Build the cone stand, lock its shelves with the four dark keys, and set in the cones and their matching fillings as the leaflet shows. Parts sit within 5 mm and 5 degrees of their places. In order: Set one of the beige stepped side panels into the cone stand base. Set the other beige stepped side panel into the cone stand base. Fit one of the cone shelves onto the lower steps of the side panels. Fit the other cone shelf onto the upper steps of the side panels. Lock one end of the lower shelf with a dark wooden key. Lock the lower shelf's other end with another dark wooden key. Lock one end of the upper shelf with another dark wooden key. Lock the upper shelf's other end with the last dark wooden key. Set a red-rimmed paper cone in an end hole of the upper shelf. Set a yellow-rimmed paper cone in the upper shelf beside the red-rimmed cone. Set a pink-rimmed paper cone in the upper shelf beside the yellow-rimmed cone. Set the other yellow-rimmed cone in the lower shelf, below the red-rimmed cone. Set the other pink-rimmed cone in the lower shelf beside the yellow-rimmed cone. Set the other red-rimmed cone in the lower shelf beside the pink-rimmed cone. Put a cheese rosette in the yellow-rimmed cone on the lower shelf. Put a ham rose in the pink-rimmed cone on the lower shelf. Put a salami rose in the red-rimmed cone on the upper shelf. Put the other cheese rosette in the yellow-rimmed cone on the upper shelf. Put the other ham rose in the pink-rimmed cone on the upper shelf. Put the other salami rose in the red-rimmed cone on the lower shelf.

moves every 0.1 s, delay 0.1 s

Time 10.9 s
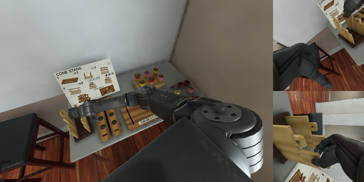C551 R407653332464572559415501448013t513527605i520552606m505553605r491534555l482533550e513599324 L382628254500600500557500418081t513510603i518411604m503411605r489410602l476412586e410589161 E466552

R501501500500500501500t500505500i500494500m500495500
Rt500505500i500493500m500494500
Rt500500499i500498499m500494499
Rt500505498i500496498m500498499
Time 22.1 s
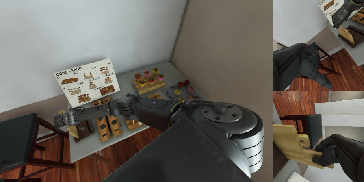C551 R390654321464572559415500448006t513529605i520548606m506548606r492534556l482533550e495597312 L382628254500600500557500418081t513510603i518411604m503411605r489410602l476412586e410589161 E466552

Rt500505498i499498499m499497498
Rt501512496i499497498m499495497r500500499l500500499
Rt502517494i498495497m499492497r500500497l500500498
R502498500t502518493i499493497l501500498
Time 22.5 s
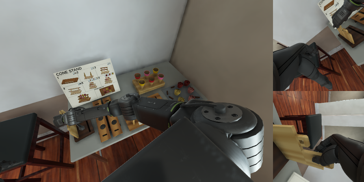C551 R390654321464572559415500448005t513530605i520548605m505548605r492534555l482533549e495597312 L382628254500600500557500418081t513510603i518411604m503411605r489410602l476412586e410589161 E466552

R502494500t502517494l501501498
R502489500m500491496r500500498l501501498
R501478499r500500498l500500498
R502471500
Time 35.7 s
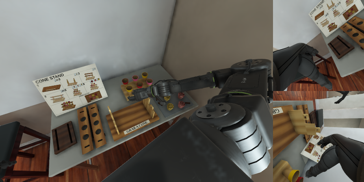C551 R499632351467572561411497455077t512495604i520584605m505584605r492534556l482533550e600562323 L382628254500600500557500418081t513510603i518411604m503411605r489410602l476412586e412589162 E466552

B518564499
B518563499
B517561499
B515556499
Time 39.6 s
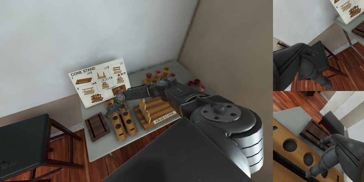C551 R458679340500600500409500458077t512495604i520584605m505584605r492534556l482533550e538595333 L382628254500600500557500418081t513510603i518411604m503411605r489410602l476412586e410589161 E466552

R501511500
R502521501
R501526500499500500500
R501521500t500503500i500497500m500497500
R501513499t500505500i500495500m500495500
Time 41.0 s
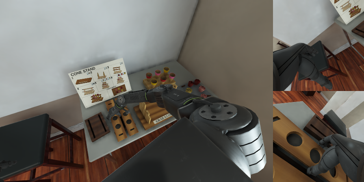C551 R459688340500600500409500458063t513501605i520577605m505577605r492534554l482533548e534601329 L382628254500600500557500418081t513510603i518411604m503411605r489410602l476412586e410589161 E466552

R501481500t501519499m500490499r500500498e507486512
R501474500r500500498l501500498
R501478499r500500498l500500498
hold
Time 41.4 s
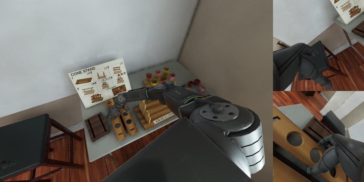C551 R459681340500600500409500458063t513502604i520577605m505577605r492534551l483533546e537596333 L382628254500600500557500418081t513510603i518411604m503411605r489410602l476412586e410589161 E466552

R501495499t500519500r500500498l500500498
hold
hold
R502484500r500501498l500501499
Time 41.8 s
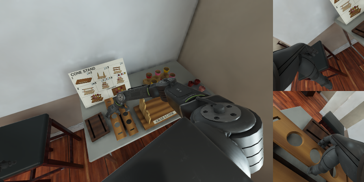C551 R459680340500600500409500458063t512501605i520577605m505577605r492534549l482533544e537595333 L382628254500600500557500418081t513510603i518411604m503411605r489410602l476412586e410589161 E466552

R504468500500501500500
R507452501500504500500
R510444500500508500500
R515442501500514500500
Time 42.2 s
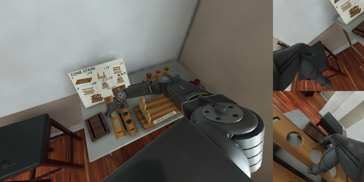C551 R460669340500600500408500460063t512501605i520577605m505577605r492535548l482534544e544587338 L382628254500600500557500418081t513510603i518411604m503411605r489410602l476412586e410589160 E466552

R520442501499519500500i500490500r499501499l500501499e538460513
R526445502499522500500e541462508
R531449502499523500500
R537454503499523500500
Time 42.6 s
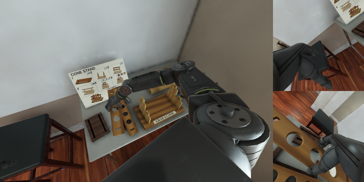C551 R468648341500600500401500484063t512501605i520577605m505577605r491535547l482535543e559574342 L382628254500600500557500418081t513510603i518411604m503411605r489410602l476412586e410589160 E466552

R542459504499523500500
R547465505500523500500
R551469506500523500500
R554475506500523500500
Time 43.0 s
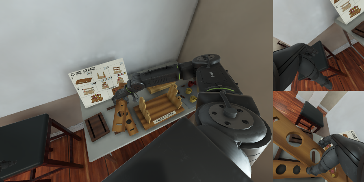C551 R481636343500600500400500509063t512501605i520577605m505577605r491536547l482535543e577566337 L382628254500600500557500418081t513510603i518411604m503411605r489410602l476412586e410589161 E466552

R555479506499523500500
R556483506499523500500
R558487506499523499500
R558491506500523499500
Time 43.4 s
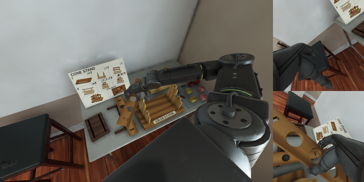C551 R502628346499600500408499539063t512501605i520577605m505577605r491536547l482535543e593559326 L382628254500600500557500418081t513510603i518411604m503411605r489410602l476412586e410589161 E466552

R559493506500523499500
R559497506500523500500
R559501506500523500500
R558506506500523500500
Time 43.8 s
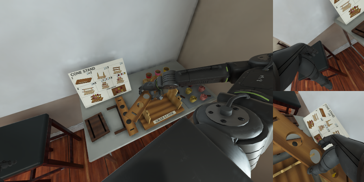C551 R520627348499600500420499560063t512501605i520577605m505577605r491536547l482535543e605550313 L382628254500600500557500418081t513510603i518411604m503411605r489410602l476412586e409589161 E466552

R556512506500523499500e517487470
R552521505500523499500e513496476
R547530505500523500500
R538539504500520500500
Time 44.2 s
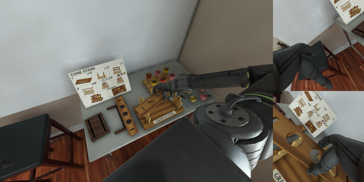C551 R540634351500600500442500582063t512501605i520577605m505577605r491536547l482535543e610547304 L382628254500600500557500418081t513510603i518411604m503411605r489410602l476412586e409589161 E466552

R528545503500517500500
R517546501t502520500i499491501r500501500
R509541500500505499500
R504527500
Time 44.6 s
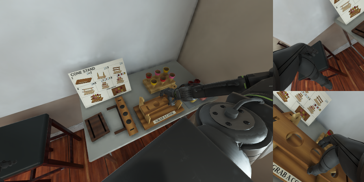C551 R548647352499600500455500589063t513501605i520577605m505577605r491536547l482535543e607553308 L382628254500600500557500418081t513510603i518411604m503411605r489410602l476412586e409589161 E466552

hold
hold
R500499498
hold
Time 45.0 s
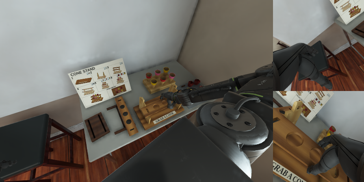C551 R549653352500600500455500589063t513501605i520577606m505577605r491536547l482535543e606554310 L382628254500600500557500418081t513510603i518411604m503411605r489410602l476412586e409589161 E466552

hold
hold
R499499499
hold
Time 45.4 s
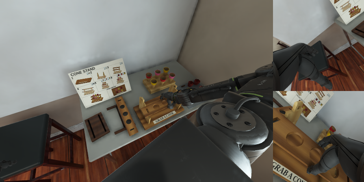C551 R548652352500600500455500589063t513501605i520577606m505577605r491536547l482535543e606554310 L382628254500600500557500418081t513510603i518411604m503411605r489410602l476412586e409589161 E466552

hold
Rt500519499i500490500
hold
hold
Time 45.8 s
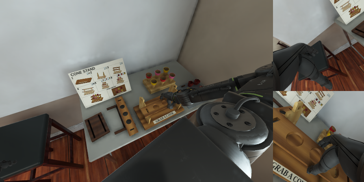C551 R548652352500600500455500589063t513501605i520577606m505577605r491536547l482535543e606554311 L382628254500600500557500418081t513510603i518411604m503411605r489410602l476412586e409589161 E466552

R501503499500500502500
R503507500499500503500
R503512500
R502513499
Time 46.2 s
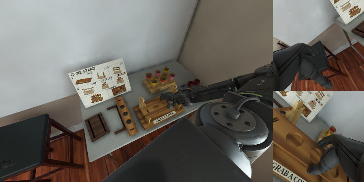C551 R549655352498600499455500589063t512501605i521577605m505577605r491536547l482535543e606554311 L382628254500600500557500418081t513510603i518411604m503411605r489410602l476412586e409589161 E466552

R500510499
hold
hold
hold
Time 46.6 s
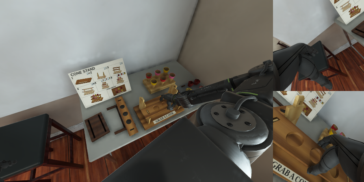C551 R549657352498600499455500590063t513501605i521577605m505577605r491536547l482535543e604555313 L382628254500600500557500418081t513510603i518411604m503411605r489410602l476412586e409589161 E466552

R501505499
R501511499
R501514499
R500513499t500515500i499493500m499493500
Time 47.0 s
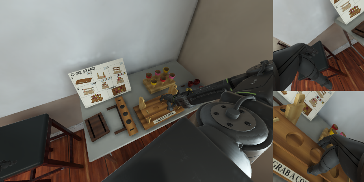C551 R549660352498600499455500589063t513501605i521577605m505577605r491536547l482535543e603557316 L382628254500600500557500418081t513510603i518411604m503411605r489410602l476412586e409589161 E466552

R500508499t500505500i500498500m500497500
Rt500499500i500501500m500501500
Rt500499500i500501500
Rt500499500i500502500m500502500
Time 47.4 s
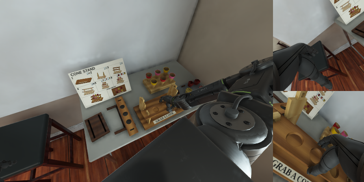C551 R549663352498600499455500589067t512499604i520578605m505578605r491536547l482535543e601558317 L382628254500600500557500418081t513510603i518411604m503411605r489410602l476412586e409589161 E466552

Rt500498500i500502500m500502500
Rt500496500i500505500m500505500r500499501l500499501
Rr500500503
Rr500498505l500498504
R500498499r500499503
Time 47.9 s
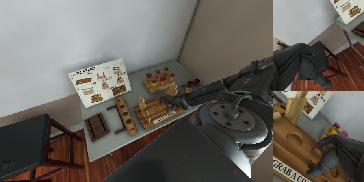C551 R549663352498600499455500589075t512495604i520583605m505583605r491536549l482534544e601558317 L382628254500600500557500418081t513510603i518411604m503411605r489410602l476412586e409589161 E466552

R500487499r500498503
R499473499500501500500r500499503l501500501
R498464500500507500500l501500501
R496461501500513500500l501500501
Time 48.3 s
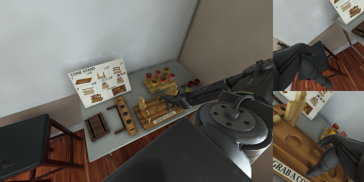C551 R549657352498600499456500590076t512495604i520584605m505583605r492533553l482533547e605555312 L382628254500600500557500418081t513510603i518411604m503411605r489410602l476412586e409589161 E466552

R493462502500518500500r500500502l500500501
R490464504500520500500l500500501
R485467506500520500500l500500501
R482470507500520500500l500500501
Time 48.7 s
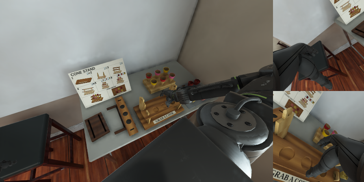C551 R546644353498600500476500597076t512495604i520584605m505583605r492533555l482533548e607553309 L382628254500600500557500418081t513510603i518411604m503411605r489410602l476412586e409589161 E466552

R477473509500520500500l500500502
R475475510500521500500
R472477511500520499500
R473479511500519499500
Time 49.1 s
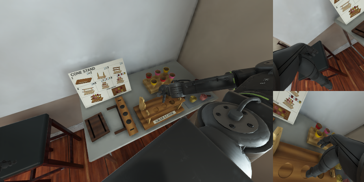C551 R538635357497600500500500600076t512495604i520584605m505584605r492533556l482533550e602554316 L382628254500600500557500418081t513510603i518411604m503411605r489410602l476412586e409589161 E466552

R481486508500513499500
R491492504501507500500
R498497500
hold
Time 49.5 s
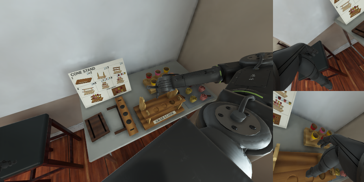C551 R532631359498600500515500599076t512495604i520584605m505584605r492533556l482533550e598556321 L382628254500600500557500418081t513510603i518411604m503411605r489410602l476412586e410589161 E466552

R501500498500500500500
B499500501
B493506510
B481516526
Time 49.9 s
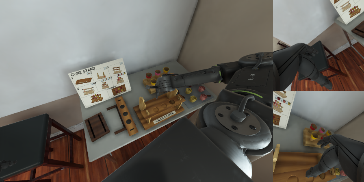C552 R532631359498600500515500599076t512495604i520584605m505584605r492533556l482533550e597556320 L382628254500600499557500418081t513510603i518411604m503411605r489410602l476412586e409589160 E466552

B470525541
B465529547
B468527544
B477519531
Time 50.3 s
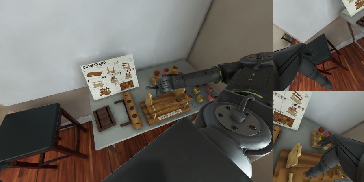C551 R532630358498600501515499599076t512495604i520584605m505584605r492533556l482533550e597556321 L382628253500600500557500418081t513510603i518411604m503411605r489410602l476412586e411589157 E466552

B490508514
hold
hold
hold
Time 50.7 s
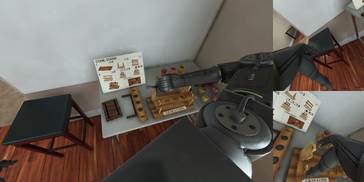C552 R532631359498600500515500599076t512495604i520584605m505584605r492533556l482533550e598556321 L382628254500600500557500418081t513510603i518411604m503411605r489410602l476412586e409589161 E466552

hold
hold
hold
hold
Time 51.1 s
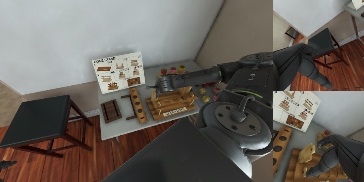C551 R532630359498600501515499599076t512495604i520584605m505584605r492533556l482533550e598556322 L382628254500600500557500418081t513510603i518411604m503411605r489410602l476412586e410589161 E466552

hold
hold
hold
hold
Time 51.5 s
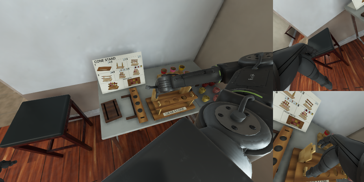C552 R532631359498600500515500599076t512495604i520584605m505584605r492533556l482533550e598556321 L382628254500600500557500418081t513510603i518411604m503411605r489410602l476412586e409589160 E466552

R499499499500501501500
R495502509496505503500
R491505518491509506500
R496502510487512508500
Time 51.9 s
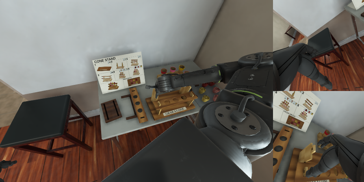C551 R531631362495600496520504598076t512495604i520584605m505584605r492533556l482533550e596556324 L382628254500600500557500418081t513510603i518411604m503411605r489410602l476412586e409589161 E466552

R503498496486514508500
R500498497487516507500
R489501508488517505500
R473504518489518503500
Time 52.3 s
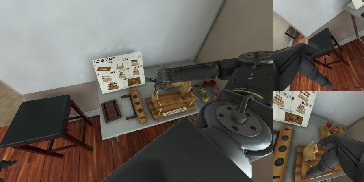C551 R530631361486598484534520592076t512495604i520584605m505584605r492533556l482533550e595556325 L382628254500600500557500418081t513510603i518411604m503411605r489410602l476412586e409589161 E466552

R462505522489519501500
R455505519491520499500e448505537
R453505515493520497500e441500536
R457510511496520495500e439497532
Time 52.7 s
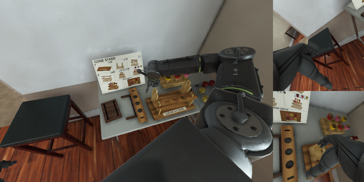C552 R517633368480595475553532578076t512495604i520584605m505584605r492533556l482533550e578557337 L382628254500600500557500418081t513510603i518411604m503411605r489410602l476412586e409589161 E466552

R464518508498520493500e437497527
R474528505500520492500e439500521
R483535503502520491500e443502515
R489538502504519491500e444505511
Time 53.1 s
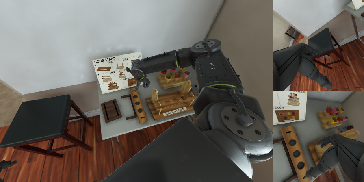C551 R505642371483596478575527560076t512495604i520584605m505584605r492533556l482533550e558557345 L382628254500600500557500418081t513510603i518411604m503411605r489410602l476412586e410589161 E466552

R493538501506518490500e449511506
R496536500507518490500e454518502
R497534499508518490500
R498534498509517490500
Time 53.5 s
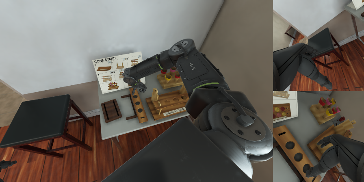C551 R503655372491599488589514543076t512495604i520584605m505584605r492533556l482533550e541562346 L382628254500600500557500418081t513510603i518411604m503411605r489410602l476412586e410589160 E466552

R498534498510516490500
R498538498509512492500
R498542499506509495500
R499543499
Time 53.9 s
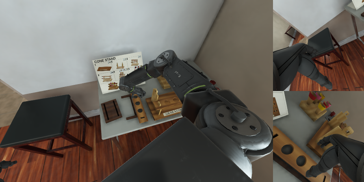C551 R502669372500600499596501529076t512495604i520584605m505584605r492533556l482533550e530574343 L382628254500600500557500418081t513510603i518411604m503411605r489410602l476412586e410589160 E466552

R501538499502502499500
R502525499
R501512499
hold
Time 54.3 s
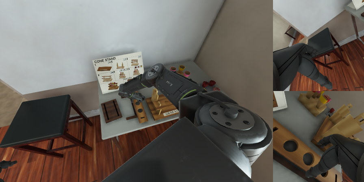C551 R502679372501600500596499527076t512495604i520584605m505584605r492533556l482533550e525583338 L382628254500600500557500418081t513510603i518411604m503411605r489410602l476412586e410589160 E466552

hold
hold
R502511501500499501500
R503522501
R503526501
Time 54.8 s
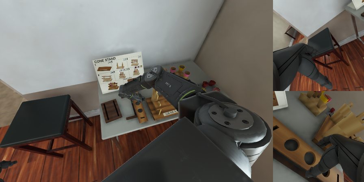C551 R502682373500600500596500528076t512495604i520584605m505584605r492533556l482533550e524585337 L382628254500600500557500418081t513510603i518411604m503411605r489410602l476412586e410589161 E466552

R502521500t500504500i499497500m500497500
R501512499t500506500i499495500m500495500
R501506499t500506500i500495500m500495500
Rt500506500i500495500m500495500
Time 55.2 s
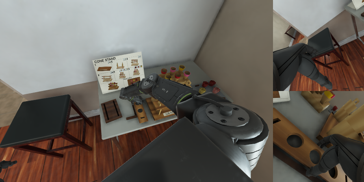C551 R502688373500600500596500528068t513499604i520580605m505580605r492533556l482533550e521591333 L382628254500600500557500418081t513510603i518411604m503411605r489410602l476412586e410589160 E466552

R501500500t500501500i500495500m500495500
Rt500505500i500498500m500498500
Rt500513501i500496501m500496500r500501498l501500498
Rt501521500i500493501m500493500r500500497
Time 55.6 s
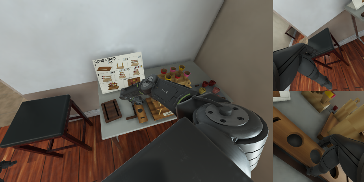C551 R502688373500600500596500528065t512501604i520578605m505578605r492534555l482533550e521591333 L382628254500600500557500418081t513510603i518411604m503411605r489410602l476412586e410589161 E466552

R501498500t501522500i499491501m500491500
R502495500i499490500r500500498l501500498e499494504
R502490500i499489500m500490499r500500498
R501481499t501519499r500500498l500500498
